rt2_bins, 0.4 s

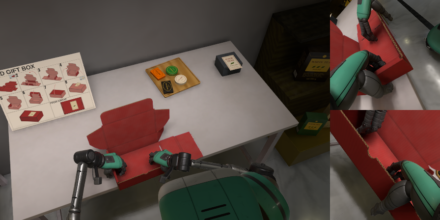R 455 -116 14, 4 1 -100, 98 20 5, 92, tips 16 -8 124, 20 95 125, 4 103 124, -12 95 122, -28 96 106. L 540 61 30, 1 7 -100, 19 98 7, 30, tips 15 -24 124, 21 -69 125, 4 -69 125, -12 -70 122, -27 -71 109. Base. Camera -18 216 1174, 50 -37 -78, -59 -81 1

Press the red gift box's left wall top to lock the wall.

0 128 128 128 128 128 128 11 128 128 128 128 128 128 128 128 128 128 128 128 128 128 128 129 128 128 128 128 128 175 128 128 128 128 128 128 128 128 128 128 128 128 128 128 128 128 128 128
